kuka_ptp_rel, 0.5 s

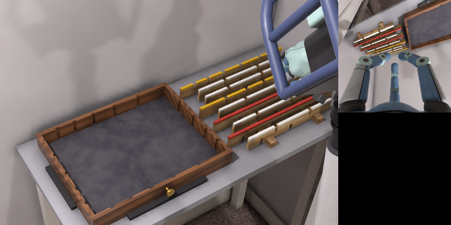R joints 14 -34 133 4 45 -51, 292 -61 328, 46 -8 -88, 73 60 32, 21, tips 0 -18 147, 16 9 146, -16 9 146. Torso joints 258. Base. Camera -316 745 1137, 57 -44 -69, -58 -81 3

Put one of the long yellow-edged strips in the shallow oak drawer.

PTP_REL {A1 0.82, A2 -1.65, A3 0.88, A4 0.90, A5 0.17, A6 -1.20}
GRIP(21.1)
SET_base({forward 54.5, left -0.6, turn_left 0.00})
